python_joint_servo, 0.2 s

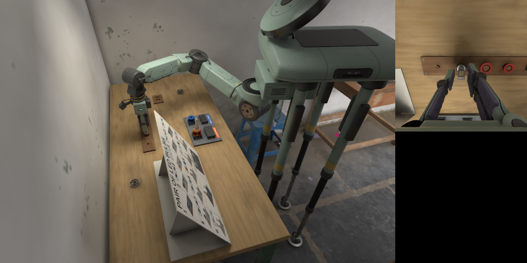R joints 46 108 -80 96 -71 98 37, 731 39 947, 0 0 -100, 27 -96 0, 28. Torso joints 600. Base. Camera 456 909 1657, 3 -76 -65, -100 -1 -3
arm.servo_j([0.804, 1.876, -1.396, 1.668, -1.244, 1.709, 0.644])
arm.gripper.move(0.028)
torso.move(0.600)
base.move(0.000, 0.000, 0.000)

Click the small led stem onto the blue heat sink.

arm.servo_j([0.811, 1.854, -1.419, 1.696, -1.267, 1.680, 0.653])
